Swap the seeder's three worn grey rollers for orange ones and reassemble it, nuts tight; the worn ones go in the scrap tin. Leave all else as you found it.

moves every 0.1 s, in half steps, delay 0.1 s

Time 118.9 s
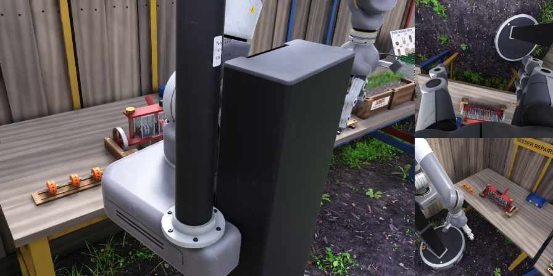C528 R592595475500600500434500425152t500408676i530590678m500590678r470590678e524472426

hold
B500500498
B500500493
B500500485
B500500478
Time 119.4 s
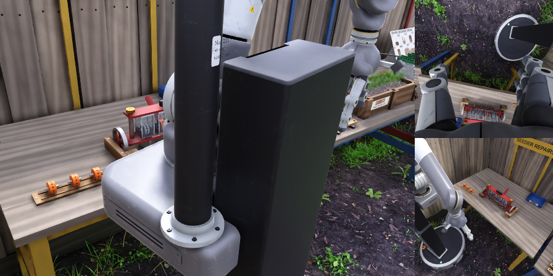C528 R593595474500600500433500426152t500408676i530590678m500590678r470590678e524472426

B500500471
R502500499 B500500464
B500500458
B500500452
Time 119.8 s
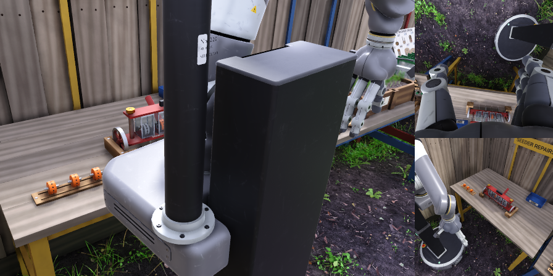C528 R600595466500600500426500433152t500408676i530590678m500590678r470590678e527472425

B500500446
R499500498 B500500441
B500500436
B500500432
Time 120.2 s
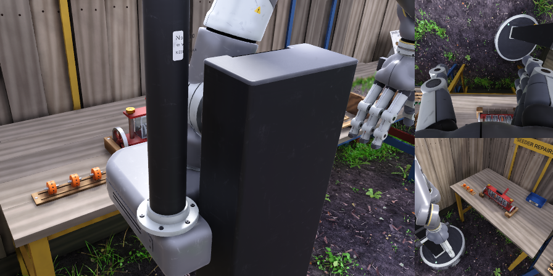C528 R611595449500600500416500446152t500408676i530590678m500590678r470590678e532472422

B500500428
B500500424
B500500421
B500500420
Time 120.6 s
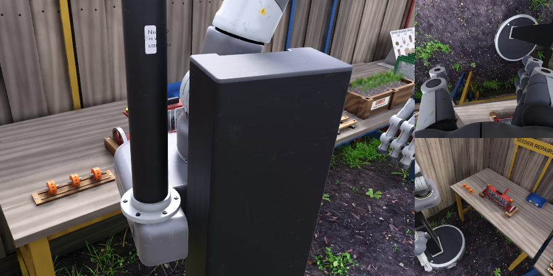C528 R622595425500600500406500467152t500408676i530590678m500590678r470590678e538472416

B500500418
B500500417
R501500497 B500500417
B500500417
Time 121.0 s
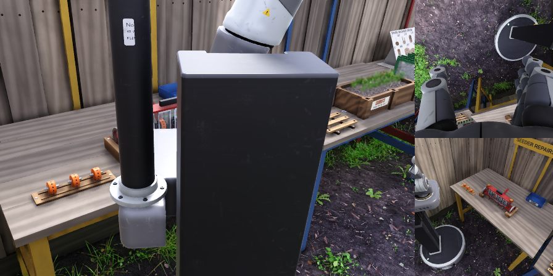C528 R626595396500600500400500491152t500408676i530590678m500590678r470590678e543472408

B500500417
B500500419
B500500421
B500500424
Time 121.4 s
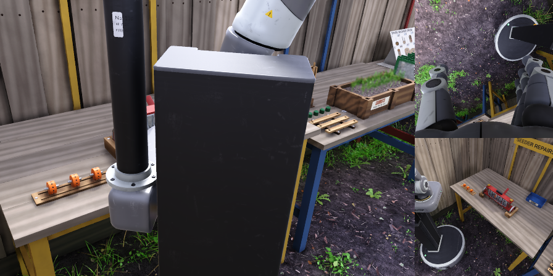C528 R623595367500600500401500516152t500408676i530590678m500590678r470590678e546472399

B500500428
B500500432
R499498503 B500500436
B500500441
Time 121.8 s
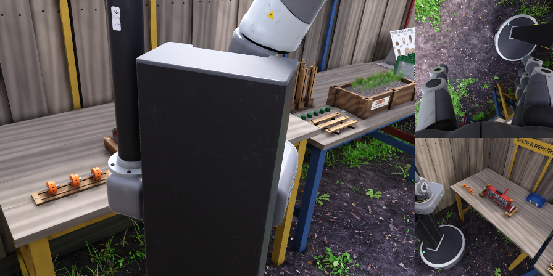C528 R615595343500600500407500537152t500408676i530590678m500590678r470590678e547472391

R501500502 B500500447
B500500452
B500500458
B500500465
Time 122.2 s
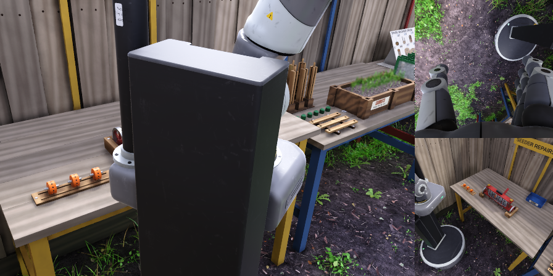C528 R606595327500600500414500552152t500408676i530590678m500590678r470590678e546472385

B500500472
B500500479
R501500502 B500500485
B500500493
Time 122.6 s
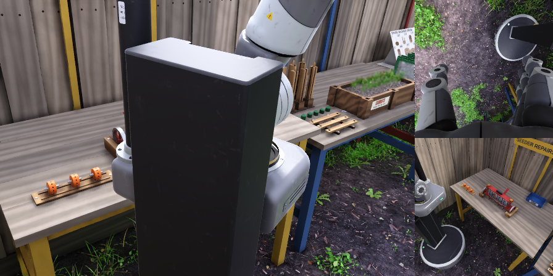C528 R601595320500600500419500558152t500408676i530590678m500590678r470590678e545472382

B502500498
B509500500
B518500501
B528500501
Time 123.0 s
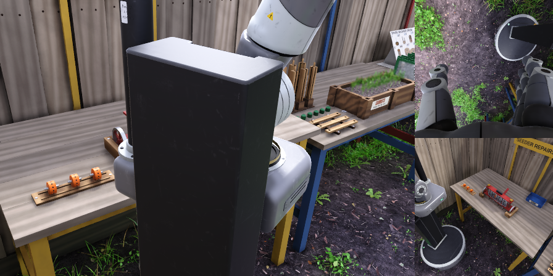C528 R601595321500600500419500559152t500408676i530590678m500590678r470590678e546472383

B536500500
B544500500
B550500500
B556500500
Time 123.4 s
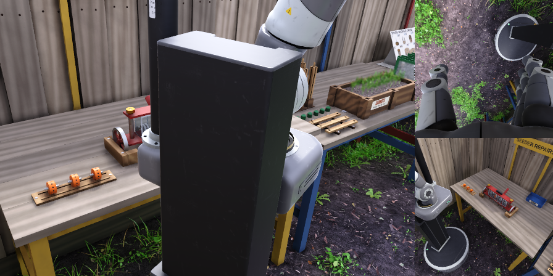C528 R612595335500600500419500559152t500408676i530590678m500590678r470590678e555472395

B561500500
B565500500
B567500500
B569500500
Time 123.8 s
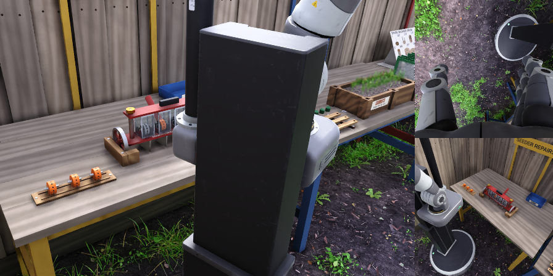C528 R628595357500600500419500559152t500408676i530590678m500590678r470590678e571472416

B569500500
B568500500
B565500500
B562500500
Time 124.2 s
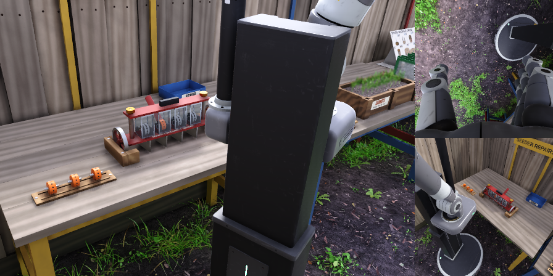C528 R646595381500600500419500559152t500408676i530590678m500590678r470590678e588472441

B557500500
B551500500
B544500500
B537500500
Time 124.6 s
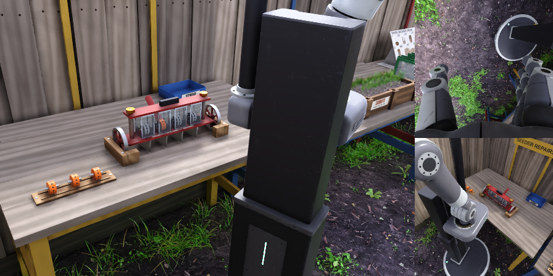C528 R660595401500600500419500559152t500408676i530590678m500590678r470590678e603472461

B529500500
B520500500
B511500500
B503500501
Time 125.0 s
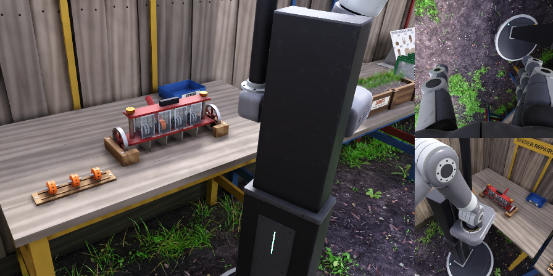C528 R667595410500600500419500559152t500408676i530590678m500590678r470590678e611472472

B500500507
B500500516
B500500525
R502500503 B500500533
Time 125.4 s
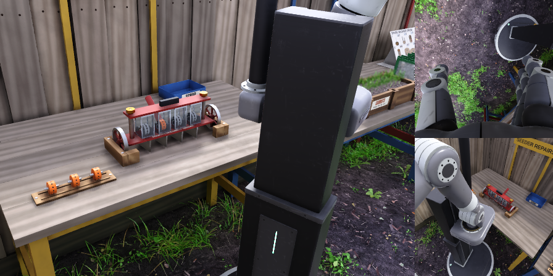C528 R669595413500600500417500556152t500408676i530590678m500590678r470590678e612472473

R501500502 B500500541
B500500548
B500500555
B500500561
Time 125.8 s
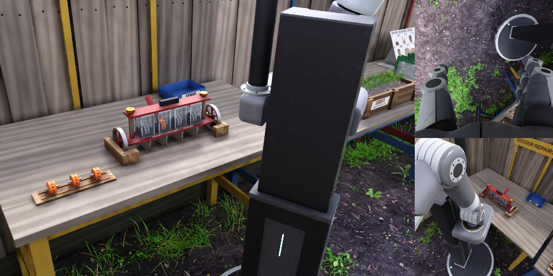C528 R677595426500600500411500545152t500408676i530590678m500590678r470590678e613472478

B500500566
B500500571
B500500575
R501500502 B500500578
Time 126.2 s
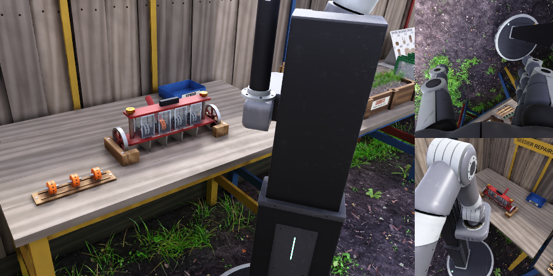C528 R687595448500600500403500526152t500408676i530590678m500590678r470590678e613472485

B500500580
B500500581
B500500582
B500500581
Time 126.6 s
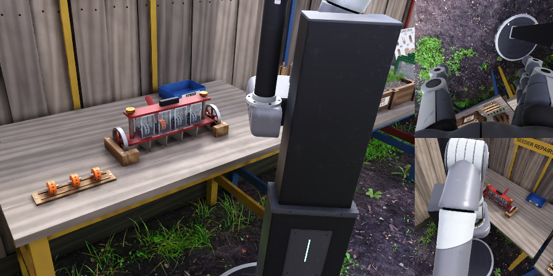C528 R692595476500600500400500501152t500408676i530590678m500590678r470590678e612472494

B500500579
B500500576
B500500573
B500500569
